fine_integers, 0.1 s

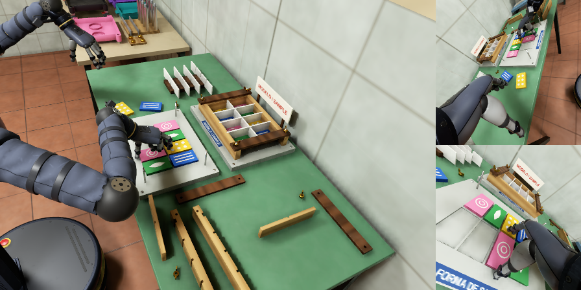R 506 -176 43, 10 0 -100, 98 -19 9, 95, tips 15 -8 124, 24 101 126, 7 102 125, -10 40 65, -22 39 58. L 460 270 173, 0 0 -100, -58 82 0, 96, tips 15 12 123, 21 -106 124, 4 -106 125, -13 -107 122, -28 -104 102. Base. Camera 181 -884 801, 48 55 -68, 80 -59 9
50589,-17638,4265,23702,19619,1125,9479,1480,-827,12420,2397,10124,12581,674,10180,12530,-991,4037,6467,-2162,3935,5819,46019,26969,17324,-9481,29914,-48,9600,1505,1198,12309,2109,-10566,12423,397,-10619,12530,-1254,-10691,12154,-2811,-10438,10221,0,0,0

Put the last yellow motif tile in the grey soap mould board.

50540,-17637,4282,23702,19616,1150,9470,1488,-768,12482,2396,10200,12582,669,10200,12528,-995,4044,6470,-2117,3935,5836,45996,26960,17336,-9480,29913,-46,9600,1503,1197,12309,2112,-10565,12424,395,-10618,12530,-1256,-10691,12154,-2812,-10437,10222,-3,0,0
